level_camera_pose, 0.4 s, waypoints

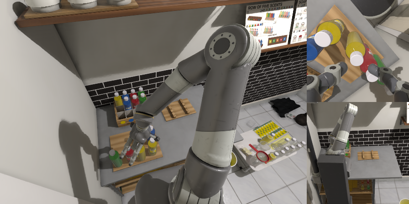R -81 778 355, -15 99 -2, -49 -9 -87, 40, tips 0 -33 176, 30 125 157, 0 31 178, -30 122 160. Base. Camera 1028, 0 76 65, 100 0 0
R480694339485599498451491413040t500500500i500500500m500500500r500500500 B500500500

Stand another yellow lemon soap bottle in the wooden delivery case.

R480697339485599498451491413041r500504496 B501500499
